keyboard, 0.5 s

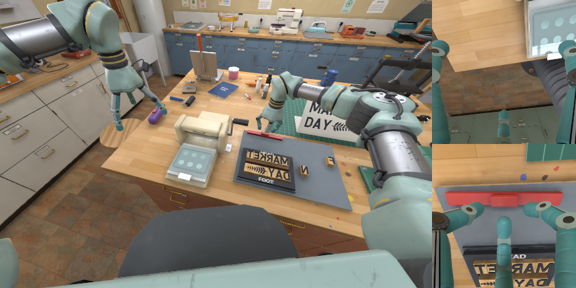R 251 497 520, 0 100 0, 68 0 -73, 40, tips 0 -38 147, 32 19 147, 7 -4 132. L -261 297 404, 0 100 0, 100 0 9, 142, tips 0 82 147, 71 -41 147, -71 -41 147. Base. Camera 560, 0 75 66, 100 0 0

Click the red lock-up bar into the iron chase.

R> f20 w1
